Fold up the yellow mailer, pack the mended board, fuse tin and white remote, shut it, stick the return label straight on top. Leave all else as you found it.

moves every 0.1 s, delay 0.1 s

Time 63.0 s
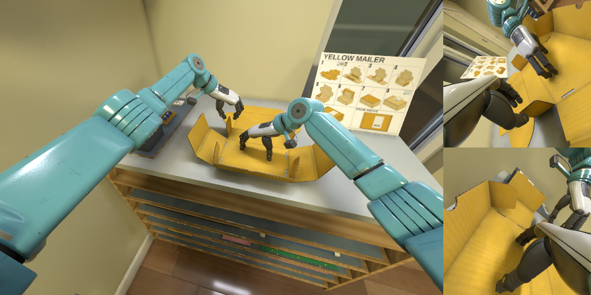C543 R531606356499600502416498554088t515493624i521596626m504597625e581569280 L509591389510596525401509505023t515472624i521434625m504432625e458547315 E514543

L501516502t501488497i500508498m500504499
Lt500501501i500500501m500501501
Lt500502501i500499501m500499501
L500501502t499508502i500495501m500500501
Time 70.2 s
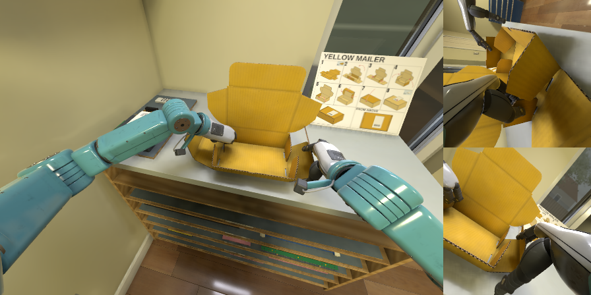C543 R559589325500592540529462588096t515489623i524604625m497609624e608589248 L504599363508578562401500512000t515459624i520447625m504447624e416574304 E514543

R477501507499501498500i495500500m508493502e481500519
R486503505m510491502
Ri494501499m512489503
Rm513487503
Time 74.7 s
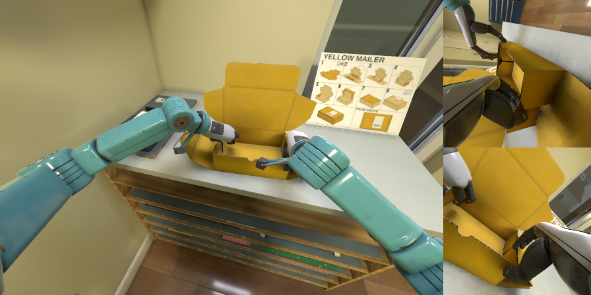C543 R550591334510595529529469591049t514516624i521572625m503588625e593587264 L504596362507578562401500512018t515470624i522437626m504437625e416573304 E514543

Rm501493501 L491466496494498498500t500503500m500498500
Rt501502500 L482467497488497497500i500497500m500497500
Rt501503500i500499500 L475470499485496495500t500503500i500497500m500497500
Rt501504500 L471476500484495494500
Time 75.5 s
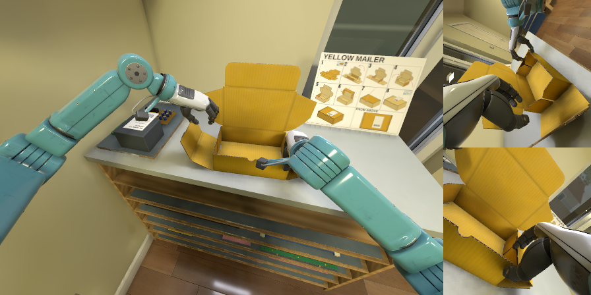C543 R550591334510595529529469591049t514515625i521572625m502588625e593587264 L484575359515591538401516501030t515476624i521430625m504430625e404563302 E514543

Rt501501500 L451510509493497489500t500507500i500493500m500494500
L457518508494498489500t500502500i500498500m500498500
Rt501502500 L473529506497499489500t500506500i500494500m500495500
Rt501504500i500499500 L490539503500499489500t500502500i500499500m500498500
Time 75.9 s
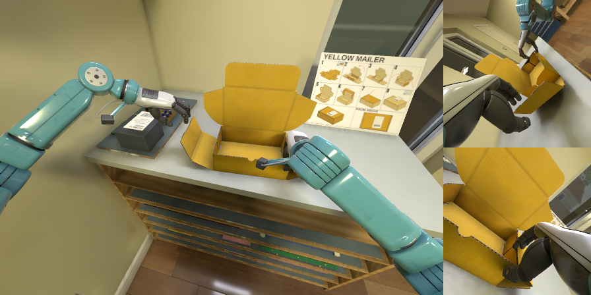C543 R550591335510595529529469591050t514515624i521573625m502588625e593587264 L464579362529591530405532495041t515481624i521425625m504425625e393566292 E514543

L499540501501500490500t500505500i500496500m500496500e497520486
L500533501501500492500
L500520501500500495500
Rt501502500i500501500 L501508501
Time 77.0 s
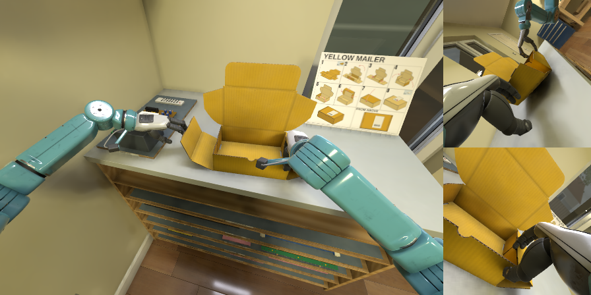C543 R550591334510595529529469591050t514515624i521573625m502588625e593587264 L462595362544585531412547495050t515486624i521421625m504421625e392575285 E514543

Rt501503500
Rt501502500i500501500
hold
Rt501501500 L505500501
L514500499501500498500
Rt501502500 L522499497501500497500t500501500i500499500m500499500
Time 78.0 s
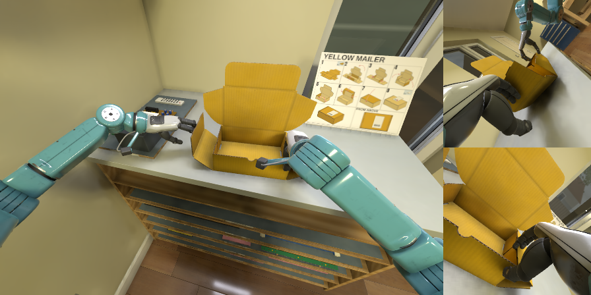C543 R550591334510595529529469591050t514515625i521572625m502588625e593587264 L473593360548581533415552496052t515487624i521420625m504420625e395578286 E514543

L528495496502500495500
Rt501502500i500501500 L528499496502501496500t500501500i500496500m500499500
L527501496502501497500i500496500m500499500e510505504
Rt501501500 L526502496502501500500t501500500i500499500m500501500e509501507
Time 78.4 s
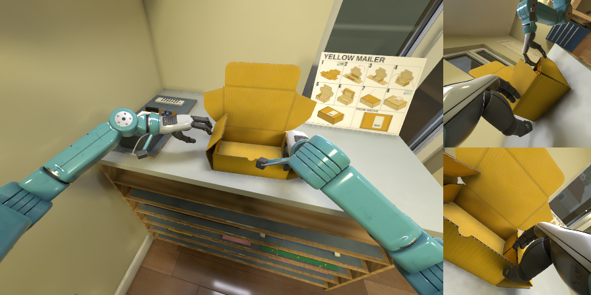C543 R550591334510595529529469591050t515515625i521572625m502588625e593587264 L485590359554576536419559498055t515488624i521418625m504418625e399582287 E514543

L526502496502500505500
Rm502493500 L526504496501500510500t500498500i501501500m500501500
L524503498502499512500t500491500i501506500m500502500
Rt500503499i500499500 L518503498502499510500t500492500m500501500
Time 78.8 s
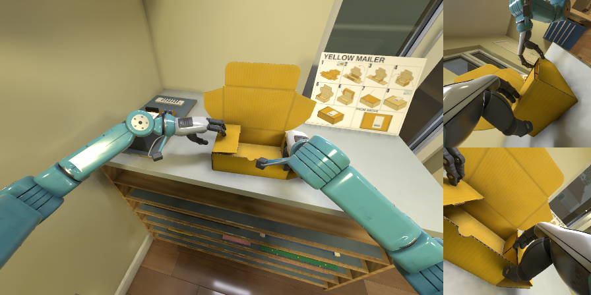C543 R550591335510595529529469591050t515515625i521573625m502588625e593587264 L496591357550578538416554500056t515488624i520416625m504419625e402580292 E514543

Li500505500m500502500
Lt500504500i500500501m500501500
Lt500505500
hold
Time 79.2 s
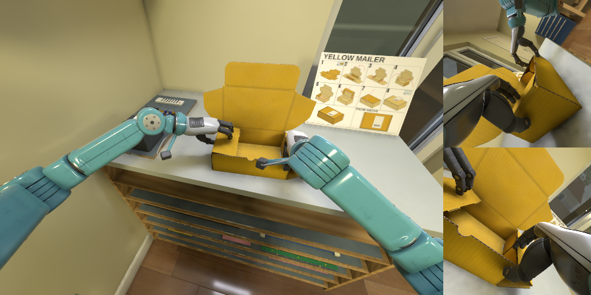C543 R550591335510595529529469591049t515516624i521572625m503588625e593587264 L500591356543581540412547500046t515481624i521421625m504420625e405578295 E514543

Rt500502500 L502503502501500504500t500501500i501502500m500501500
Ri500501500 L504506503503501510500
Rt500501500 L504510504505502515500t500496500i501500500m500504500
L503512506507503516500t500493500i500504500m500502500
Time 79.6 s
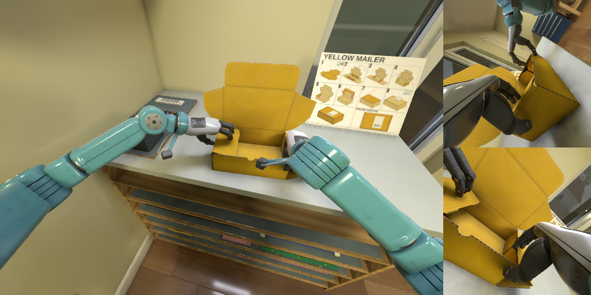C543 R550591335510595529529469591050t515516624i521572625m503588625e593587264 L501592357538583542409541501049t515485624i521422626m504421625e406577296 E514543

Rt501502500 L502514507508504514500
Rt501504500i500499500 L500515507509505510500t500494499i500506499m500501499
Rm501492500 L498515506511504506500t500495499i500506499m500503499
Ri500498500 L497514505511503503500m500503500
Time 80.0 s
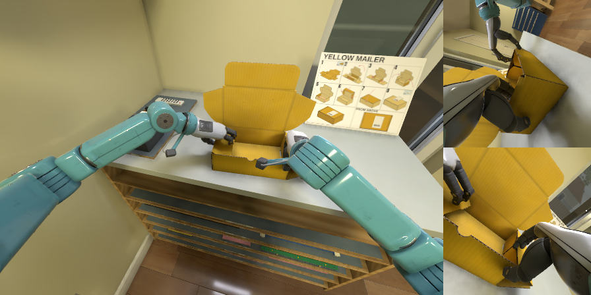C543 R550591335510595529529469591050t515515624i521573625m503588625e593587264 L501597359524584549403522510040t515479624i521424625m504423625e409575300 E514543

Ri500499500 L496514503509504501500t500497500
Rt500503500 L495514502506506500500t500497500i500504500m500502500
Rt500502500i500501500 L495514502503505500500t500495500i500505500m500503500
Rm501493501 L496516500501503500500t500495499i500507499e496501497
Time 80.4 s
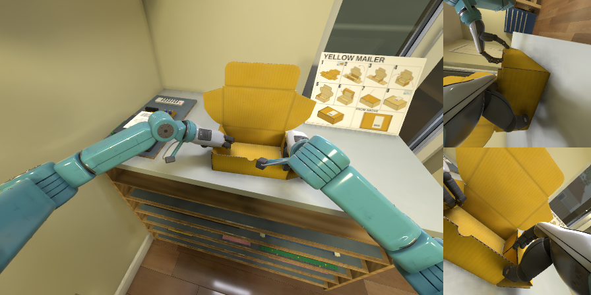C543 R550591335510595529529469591049t515516624i521571625m503588624e593587264 L500602360526577559404518520033t515475623i521427625m504426625e408577297 E514543

Rt500501500i500502500 L496519498t500494499i500508499m500504500
L495524497t501493499i500509499m500504500
L495526497t501493498i500509498m500504499
Rt500503500i500499500m501492500 L495526497t502491498i500510498m500504499
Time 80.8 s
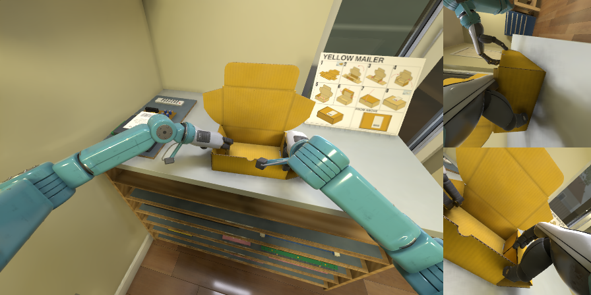C543 R549591335510595529529469591050t515516624i521573625m503589625e593587264 L499604360528576558404519521026t515471623i521429625m504430625e407577298 E514543

Rt500504500i500498500m501491500 L495523498499502501500t502490498i500511498m500504499
L493518497494504502500t503489497
L492511496489505501500t504488497i500511498m500504499
Rt500502500 L491504496487506500500t504487496i500512497m500505499
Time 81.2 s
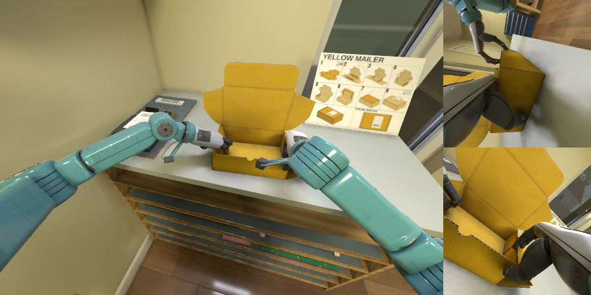C543 R549591335510595529529469591049t515516624i521572625m503589625e593587264 L499604359525582552403517520021t512469623i521432625m504433624e408576299 E514543

Ri500501500m501493501 L493499497489505500500t505486496i500512497
Rt500501500 L497499498494503499500t505485496i500513496m500505499
Li500515496m500506499
Rt500501500i500502500 Lt503485495i500516495m500506498
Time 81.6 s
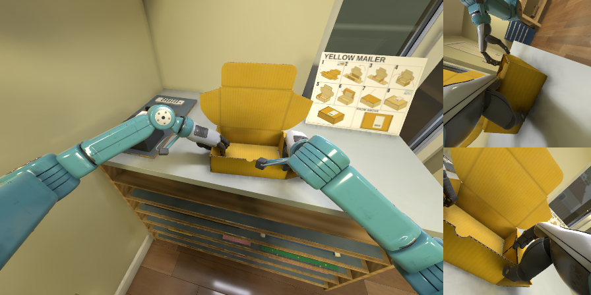C543 R549591334509595529528469591049t515516624i521572625m503588625e593587264 L497605357526589538404519521017t513466622i521433625m504434624e409574300 E514543

L501500500500501499500t503483495i499516495m500507498
Lt504482494i499517495m501507498
Ri500501500 L501501501502500499500
Rt500503499i499500500m501493500 L501502504508499499500t503485495i500513496m500505498
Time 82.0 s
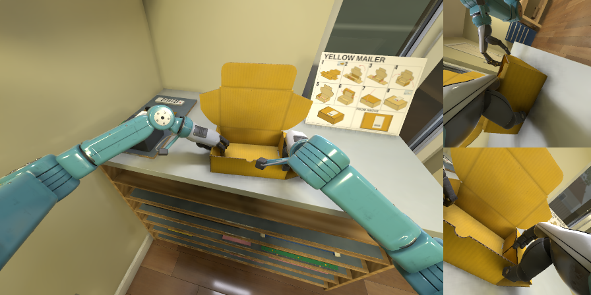C543 R549591334509595529528470591050t515515625i521572625m503588625e593587264 L497605357527589538404520522016t513466623i521435625m504436624e409574300 E514543

Rt500504499 L502504506512498498500t503484494i500513495m500505498
L502505507514497498500
Rt500503500 L501508506513498498500t501481493i499514495m500505498
L501513504510499499500t498478491i499514495m500505498
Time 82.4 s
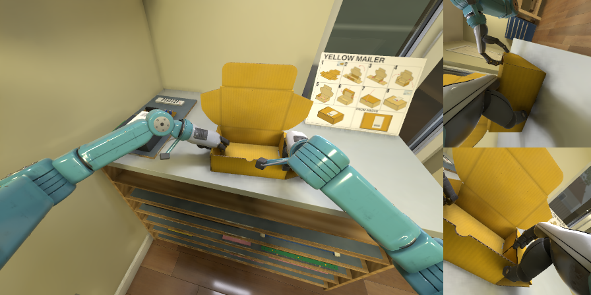C543 R549591335510595529529469591049t516516624i521572625m503588625e593587264 L497604359527582550404519521014t517466623i522438625m504438624e407576298 E514543

L501517502507500500500t500477491i499515495m500505498
L500521501
L500523501505501499500
Lt499477491i499510496
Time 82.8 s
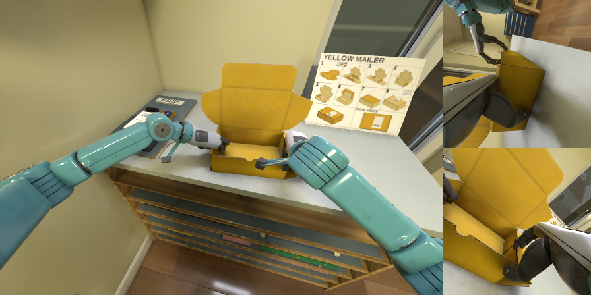C543 R549591335509595529529469591049t516516624i521572625m503589625e593587264 L498604360526579555404518520010t519467623i522443623m504441623e406576298 E514543

Rt500502500 Lt499478492i499508497
Lt499480492i499506497m499500500
L501522501t499482493i499505497m500499500
Lt499484494i499503498
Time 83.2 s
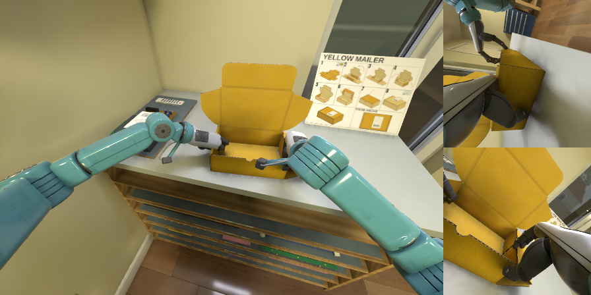C543 R549591335509595529529469591049t516516624i521572625m503589625e593587264 L497604360524579556403517518007t519466623i521445623m504442622e406576298 E514543

Lt499485495i499502499m500498501
Lt499484494i500502499
Lt499482494i500504499m500501500
hold
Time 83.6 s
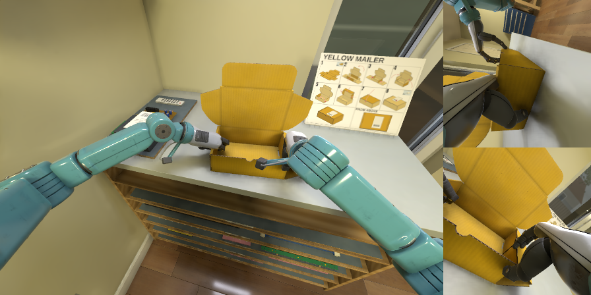C543 R549591335509595529529469591049t516516624i521572625m503589625e593587264 L497604360524579556403517518008t519466623i521446622m504441623e406577298 E514543

Lt499481493
Lt499482494
Lt499483494i500503499m500499500
Lt499490497i500502499
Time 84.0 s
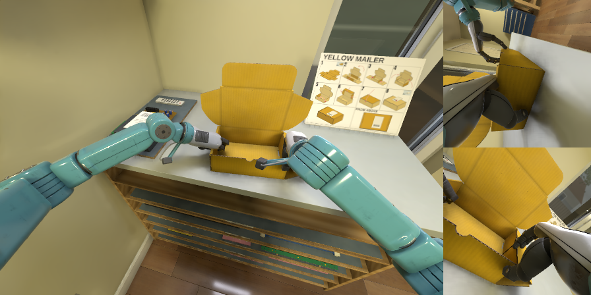C543 R549591335509595529529469591049t516516624i521572625m503589625e593587264 L497604360524579556403517518007t519466623i521446622m504442622e406577298 E514543

Lt500498500i500501500m500499500
Lt500501500i500499500
Lt500499500m500501500
hold
hold
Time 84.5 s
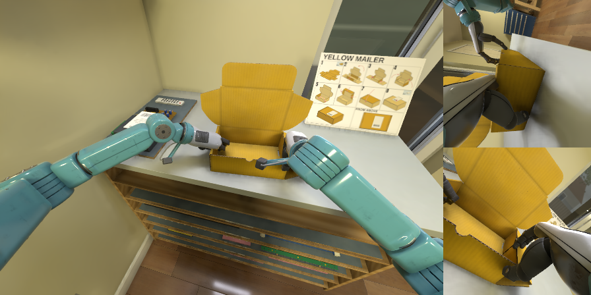C543 R549591335509595529529470591049t516516624i521572625m503589625e593587264 L498604360526579556403518519011t518470623i521445622m504442622e406577297 E514543

L496516498497503500500t497501501i500493503m500496503
L494511496491504501500t497497500i500494503
L492505495489504501500t499488497i499500500m500499501
L491499495489504500500t501483495i499507497m500503498
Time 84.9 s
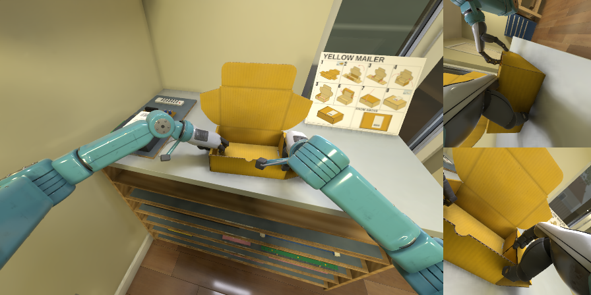C543 R549591334509595529529470591049t516516624i521572625m503588625e592587264 L497605358525585546404518519015t515470624i521440625m504439625e407576298 E514543

L494498497493503499500t502479492i499513495m500506497
Lt502481492i500514494m500507497
Lt502481492i500516494m500507497
hold
Lm501507498
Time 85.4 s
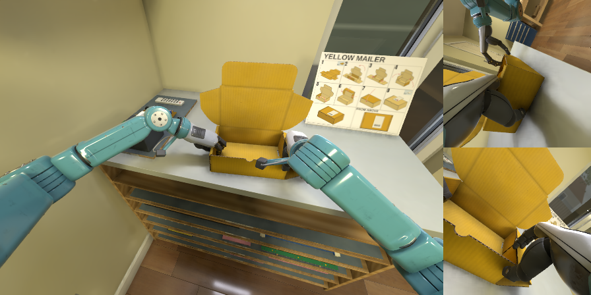C543 R549591334509595529529470591049t516516624i521572625m503588625e593587264 L495604356526589538404520520004t516461622i521442624m504441624e407574299 E514543

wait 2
Lt501490496i499508497m500503498
Rt499502500i500501500 Lt499500500i499500500m499500500
L500502502503499499500t500499500i500501500
L500503504508498499500t500499500i500501500
Rt500503499 L501504505513497499500m500501499
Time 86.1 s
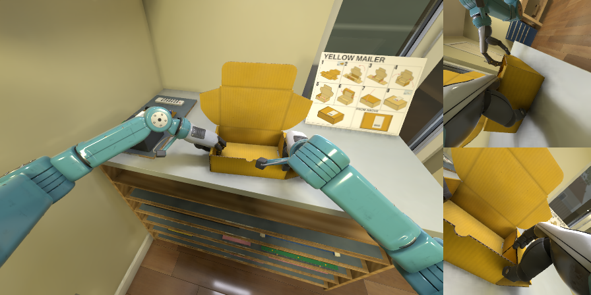C543 R549591334509595529529470591050t516515624i521572625m503588625e593587264 L495605356526588540404520520007t516463623i521441625m504441625e407575298 E514543

Ri500499500 L501505505515497498500
Rt500504499 L501509503512497499500i500502499
Rt500503500m501492500 L501514501508498500500t499497499m500502499
L501519499i500502499
